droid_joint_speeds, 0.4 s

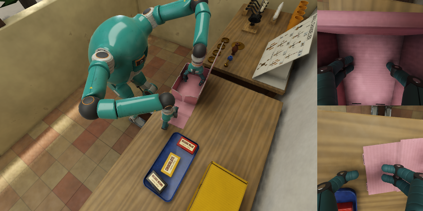R joints 116 84 -82 103 105 -79 -48, 524 -266 15, 0 13 -99, -5 99 13, 46, tips 0 -32 130, 12 31 131, -12 31 131. L joints 141 48 -105 96 -67 71 72, 516 48 18, -1 0 -100, 100 5 -1, 75, tips 0 47 145, 12 -46 146, -12 -46 146. Torso joints 323. Base. Camera 715 -604 785, -32 43 -84, 85 52 -6

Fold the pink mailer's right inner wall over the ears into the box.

[-0.08, -0.02, -0.02, -0.01, -0.05, 0.08, -0.01, 0.63, 0.000, 0.000, 0.000, 0.000, 0.000, 0.000, 0.000, 0.000, 0.000, 0.00, 0.00, 0.00, -0.01, 0.00, 0.00, 0.00, 0.40, 0.000, 0.000, 0.000, 0.000, 0.000, 0.000, 0.000, 0.000, 0.000, 0.000, 0.000, 0.000, 0.000]
